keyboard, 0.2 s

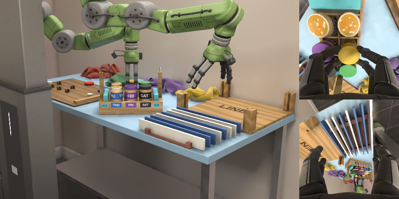R 212 311 1347, -16 94 31, -89 0 -46, 126, tips 18 -74 147, 18 74 147, -18 74 147, -18 -74 147. L -82 406 1737, 0 100 0, -4 0 100, 35, tips 20 25 145, 18 -26 144, -18 -26 145, -18 25 145. Base. Camera 532, 0 27 96, 100 0 0

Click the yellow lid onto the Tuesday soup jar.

R> a1 r1 L> a1 x15
